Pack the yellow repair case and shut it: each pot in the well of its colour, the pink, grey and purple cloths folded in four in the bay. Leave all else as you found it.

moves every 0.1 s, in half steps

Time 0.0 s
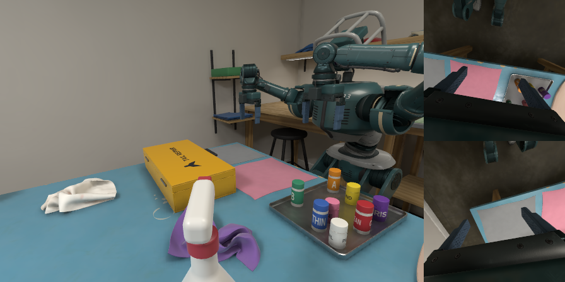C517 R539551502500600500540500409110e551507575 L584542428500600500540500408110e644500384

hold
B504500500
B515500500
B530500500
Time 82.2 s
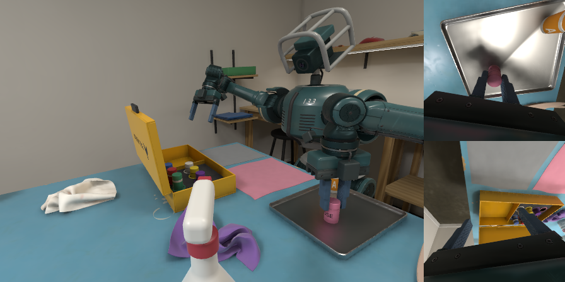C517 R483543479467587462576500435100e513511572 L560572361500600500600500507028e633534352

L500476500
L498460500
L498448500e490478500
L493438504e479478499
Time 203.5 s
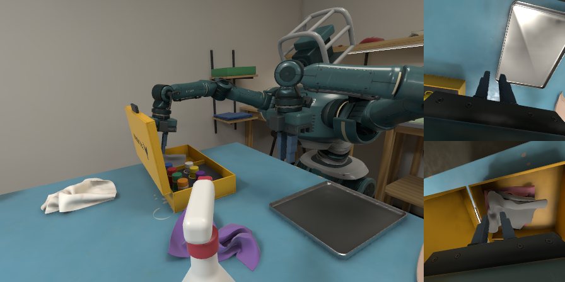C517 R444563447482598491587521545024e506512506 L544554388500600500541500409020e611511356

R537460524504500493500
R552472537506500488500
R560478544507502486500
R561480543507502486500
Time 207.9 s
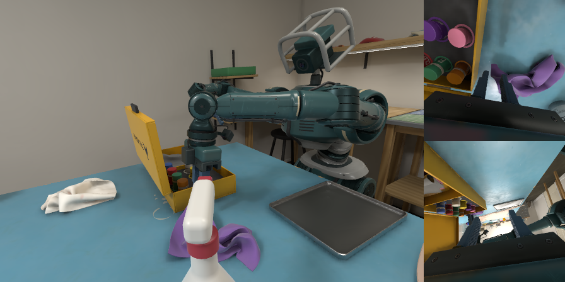C517 R498546467533557425591500541060e513518575 L486567374489599495545500411025e567519377

L502532501503500493500
L502534501503500493500
L502536500
L500532500
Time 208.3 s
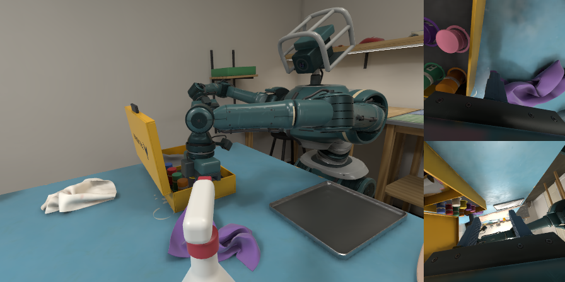C517 R498546467533557425591500541060e513518575 L486576374494600497545500411000e565523377

L498530499
L498526499
L498518499
L500510500
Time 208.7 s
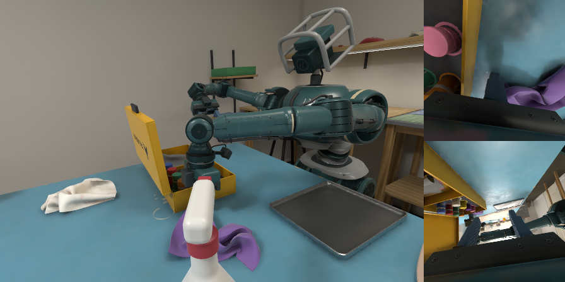C517 R498546467533557425591500541060e513518575 L486581374494600497545500411000e565525377

hold
L500504500
hold
hold
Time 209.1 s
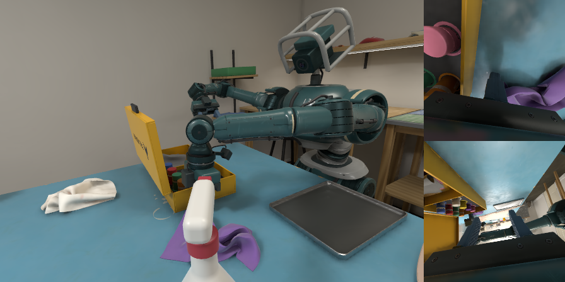C517 R498546467533557425591500541060e513518575 L486581374493600496545500411000e565525377

hold
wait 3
L502504501501500498500
L507504504503500495500
L512504507504500493500
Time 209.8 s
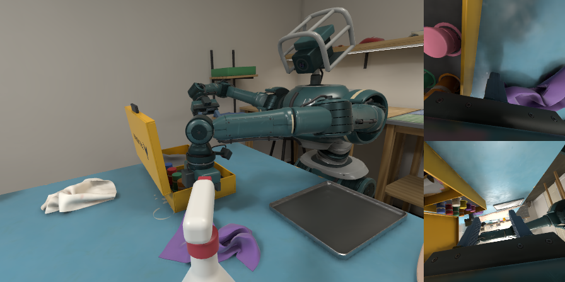C517 R498546467533557425591500541060e513518575 L486581374494600497545500411000e564525377

L514504509504500493500
L518504508504500493500e503492497
L521504510
L523504511501500496500
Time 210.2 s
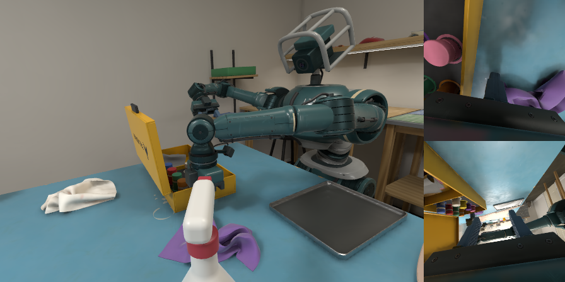C517 R498546467533557425591500541060e513518575 L490581376499600499545500411000e566524376

R500500500 L523504511
L525504511
L526504513
L527504512
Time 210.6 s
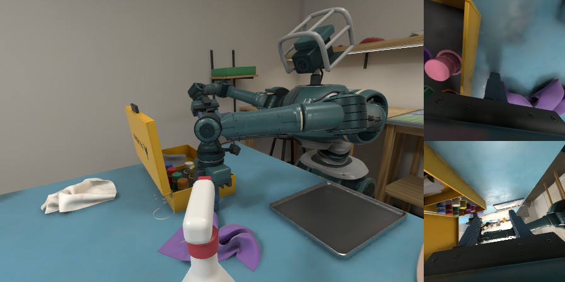C517 R498546467533557425591500541060e513518575 L495581379500600499545500411000e570522372

L527504512502500500500
L525504511
L525504511
L518504508
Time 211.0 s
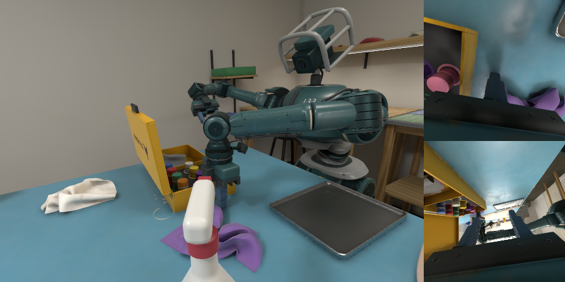C517 R498546467533557425591500541060e513518575 L500581381499600500545500411000e575521369

L514504505
hold
L504504501
hold
hold
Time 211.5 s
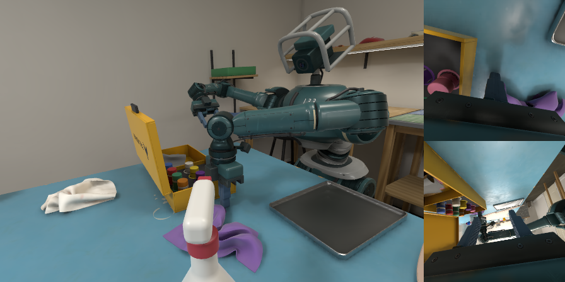C517 R498546467533557425591500541060e513518575 L501581382499600500545500411000e576521368

L502498500
L502494500
L500488500
L500484500500500500540
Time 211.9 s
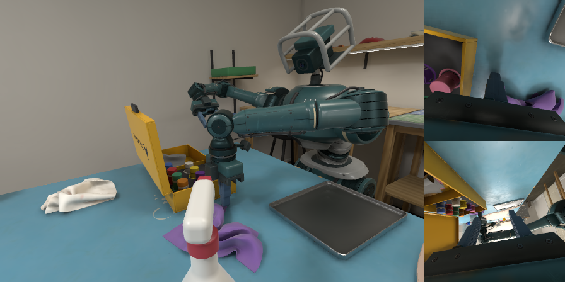C517 R498546467533557425591500541060e513518575 L502579382500600500545500411000e576521368

L500484500
L500486500
L500488500
L500490500
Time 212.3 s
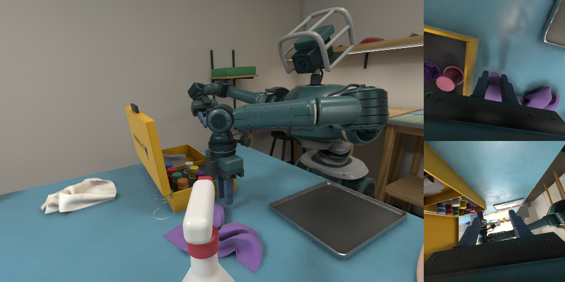C517 R498546467533557425591500541060e513518575 L502576382500600500545500411031e576519368

L500492500
hold
hold
hold
L498502499500498498492
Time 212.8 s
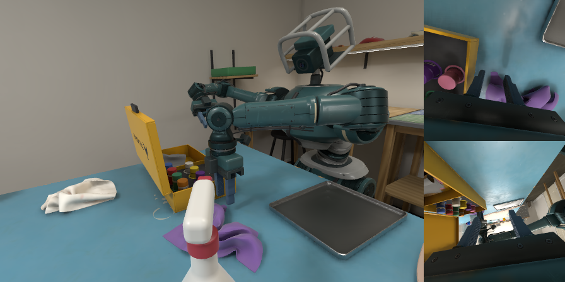C517 R498546467533557425591500541060e513518575 L502576381500600500545500411040e576519368

L495506495498496499500
L492508494495496497500
L492510494495494497500
L492512494495494497500
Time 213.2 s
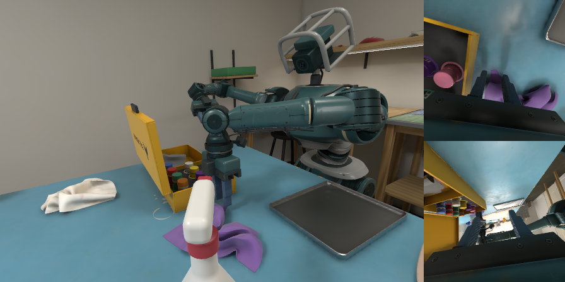C517 R498546467533557425591500541060e513518575 L500577381502600498548497412032e574520370

L492514494496496499500
L495516497
L498518499
L500514498
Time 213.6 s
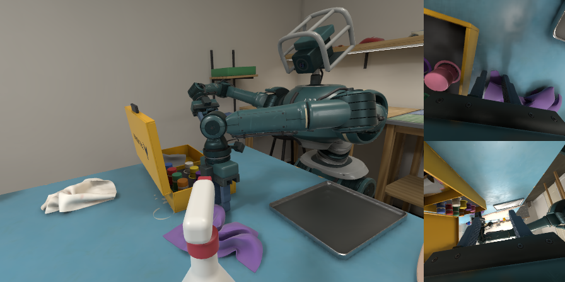C517 R498546467533557425591500541060e513518575 L499581380502600496550495413032e572521371

L500508500
L500504500
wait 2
L500504500500500498495
hold
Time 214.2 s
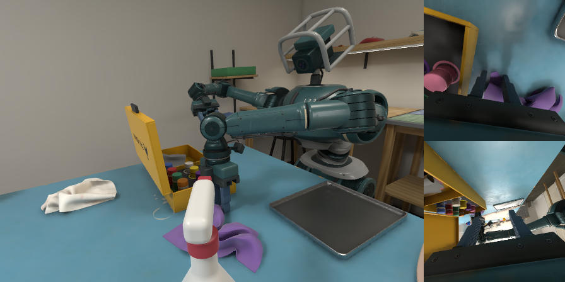C517 R498546467533557425591500541060e513518575 L499581380503600495550494413028e572521371

hold
hold
L500504500500500500495
hold
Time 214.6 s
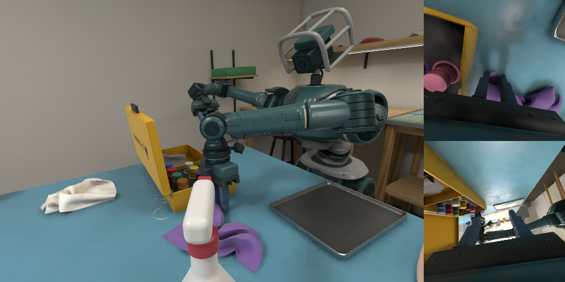C517 R498546467533557425591500541060e513518575 L499581379503600495550494413022e572521371

hold
L500504502502500500500
L500504502502500500494
L500504500
L500504500502500500495
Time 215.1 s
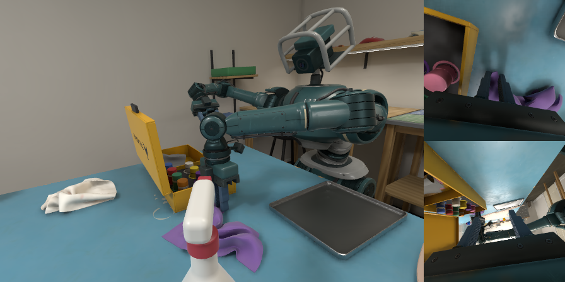C517 R498546467533557425591500541060e513518575 L499581379503600495550494413014e572521371

hold
L500504500500500500500
L500504500500500500493
L500504500500500500493
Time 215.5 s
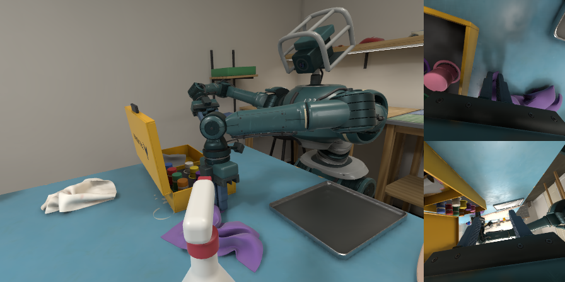C517 R498546467533557425591500541060e513518575 L499581380502600495550495414010e572521371

L502506500502500500495
L502508500
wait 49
L500504502
Re500492500 L500500502e499490502
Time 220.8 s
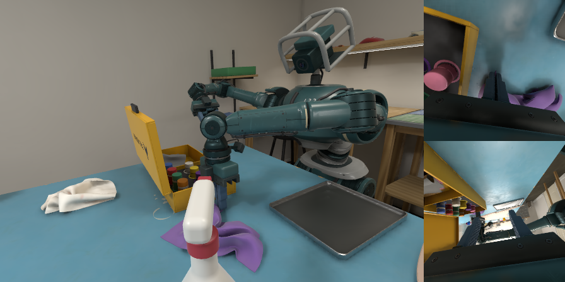C517 R498546467533557425591500541060e513518575 L499581379502600496550495414002e572521371

Re498488500 L500492500e498482500
R500502500 L500484500e500480500
Re498486500 L502480500e500478500
Re498482500 L500474500e500474500
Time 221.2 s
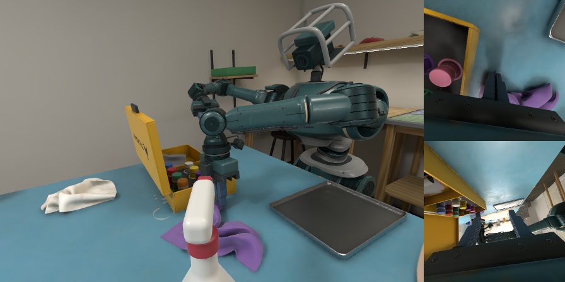C517 R498546467533557425591500541060e513515576 L499578380503600496550495413002e572517371

Re498478500 L500468500e500470500
Re498478500 L500468500e500468500
Re496478501 L500466500e500464500
Re496474499 L500460500e500460500
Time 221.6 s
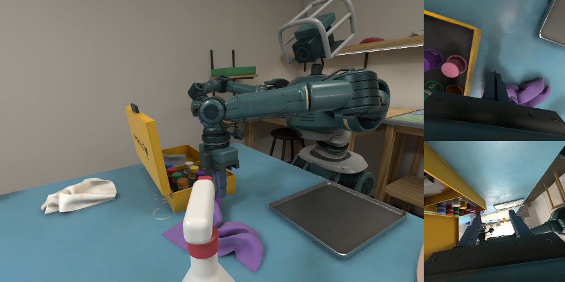C517 R498546467533557425591500541060e512510576 L499570380503600496550495413002e572510371

Re496472499 L500460500e500460500
Re496472499 L500458500e500458500
Re495472497 L500456500e500456500
Re495474497 L500456500e500456500
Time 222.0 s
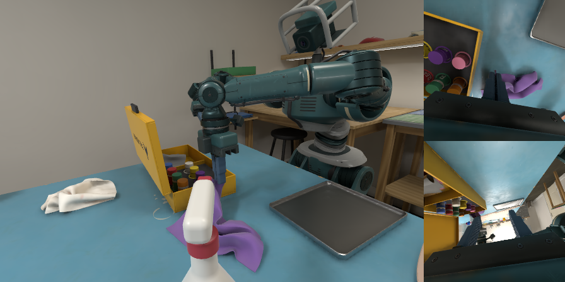C517 R498546467533557425591500541060e511504576 L499562380503600496550495413002e572501371

Re495474497 L500456500e500456500
R498500499e495472495 L500454500e500456500
Re495472495 L500456500e500458500
R500500500e495474495 L500458500e500458500
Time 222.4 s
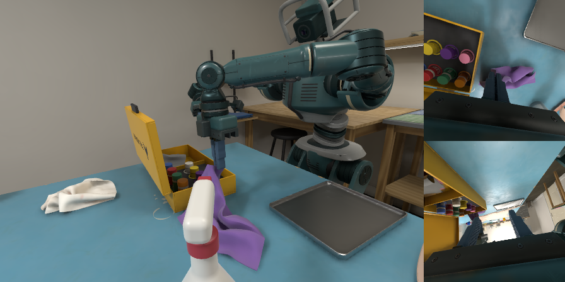C517 R497546467533557425591500541060e510498575 L499551380503600496550495413002e572491371

Re495474495 L500458500e500458500
R500500500e495474495 L500460500e500458500
Re494474493 L500462500e500460500
Re494476493 L500466500e500462500
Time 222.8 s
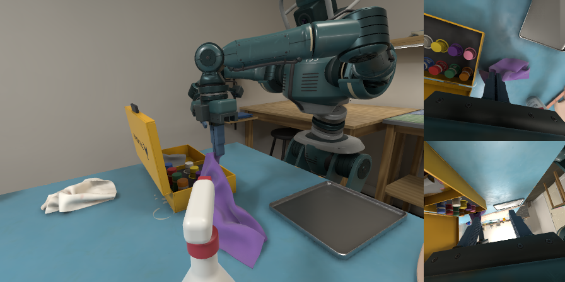C517 R498546467533557425591500541060e509493574 L499543380503600496550495413002e572482371

Re495480495 L500470500e500468500
R500498500e497482497 L500474500e500472500
Re497486497 L500476500e500476500
Re497488497 L500480500e500480500
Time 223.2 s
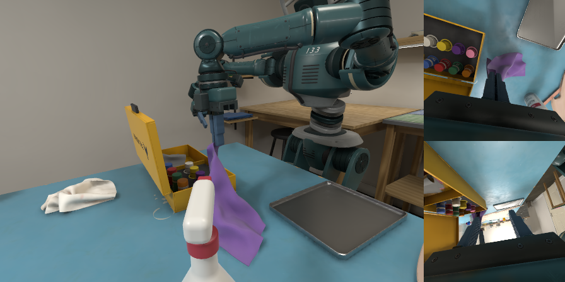C517 R498546467533558425591500541060e508489573 L499537380503600496550495413002e572476371

L500484500e500486500
L500490500e500490500
L500494500
hold
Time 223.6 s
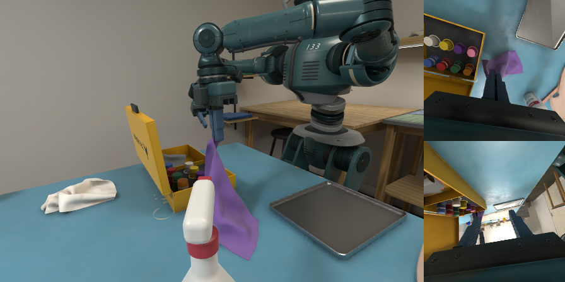C517 R498546467533558425591500541060e508487572 L499534380503600496550495413002e572474371

hold
hold
hold
hold
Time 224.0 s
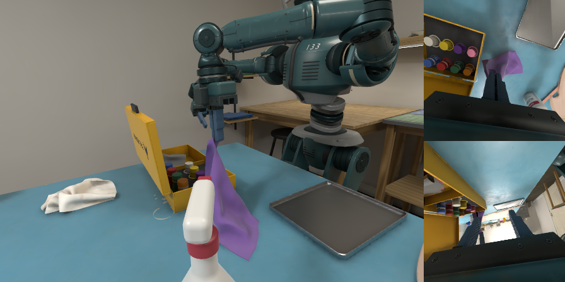C517 R498546467533558425591500541060e508487572 L499534380503600496550495413002e572474371

hold
hold
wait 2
L504492501
L507484503500502500500
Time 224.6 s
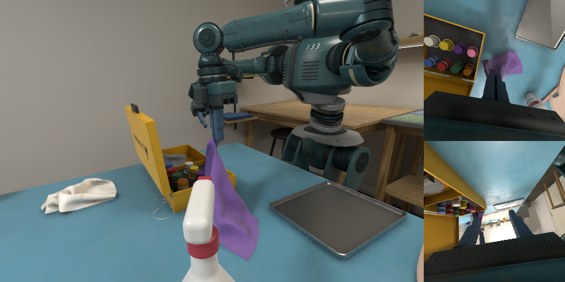C517 R498546467533558425591500541060e508487572 L499534380503600496550495413002e572473371

L514472505500504502500
L518462508502506501500
L521454510502506501500
L523452509502506501500
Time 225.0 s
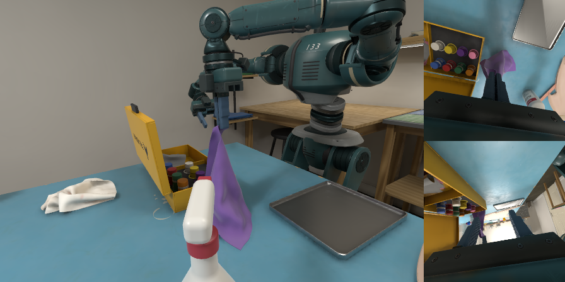C517 R498546467533558425591500541060e508487572 L503526381501600497547497412002e576470369

L523454511502506501500
L525454511502506501500
L526454514502506501500
L526458514502506500500
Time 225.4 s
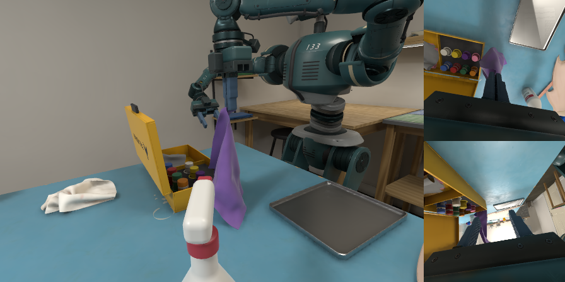C517 R498546467533558425591500541060e508487572 L509516383500600498543499410002e582466366

L527460518502508500500
L529462520502508500500
L532462521502508500500
L532464523502510500500e522480497
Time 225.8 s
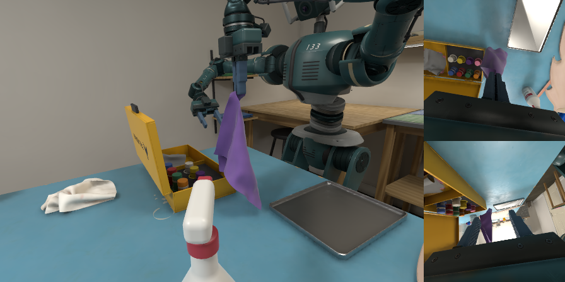C517 R498546467533558425591500541060e508487572 L514509387500600499538499408002e586463365

L533466525500510500500
L533470525500510500500
L534472529500510500500
L532474530500510498500
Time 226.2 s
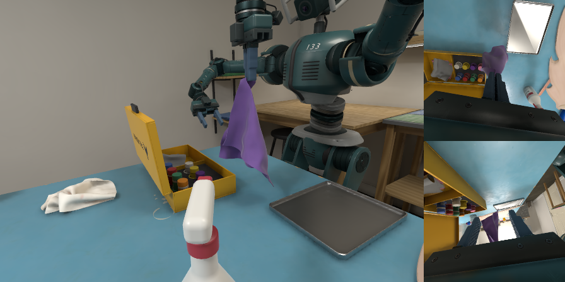C517 R498546467533558425591500541060e508487572 L522501393499600499530500405002e591459364

L531476534500510498500
L529480536502510500500
L527484537502512500500
L526486539500514500500
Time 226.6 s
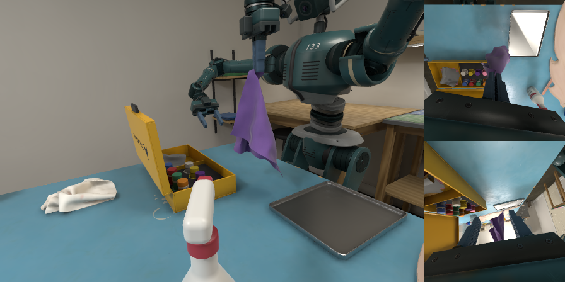C517 R498546467533558425591500541060e508487572 L529497400500600500522500403002e593457364

L525488544500516500500e504484507
L523492546500516500500
L522494548500516500500
L522496548502516500500
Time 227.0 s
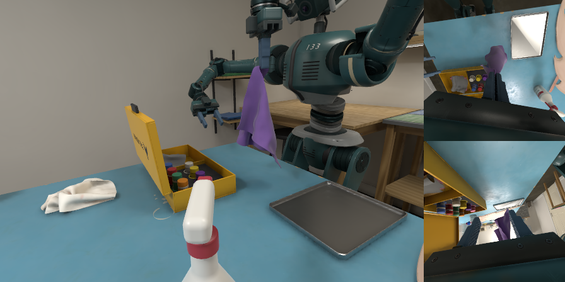C517 R498546467533558425591500541060e508487572 L534495410500600499511499401002e593454366

L520498549502516500500
L520500549500516500500
L520500551500516500500
L520498549500516500500
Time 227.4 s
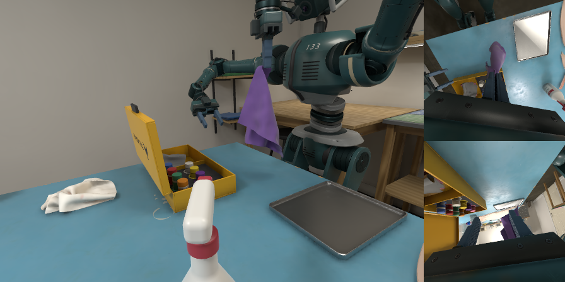C517 R498546467533558425591500541060e508487572 L539495420500600499499499400002e591453368

L518498541500514498500e491484514
L514498534500510498500
L509500522502506500500
L505500513502504500500
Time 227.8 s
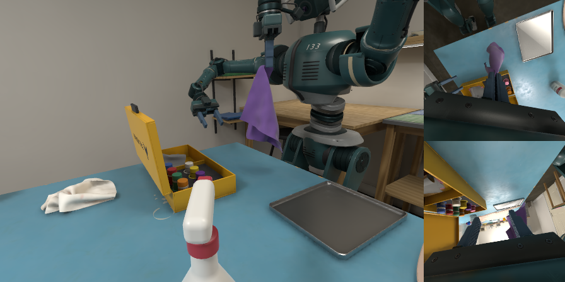C517 R498546467533558425591500541060e508487572 L542495428500600499491499400002e589450370

L503500505
hold
hold
hold
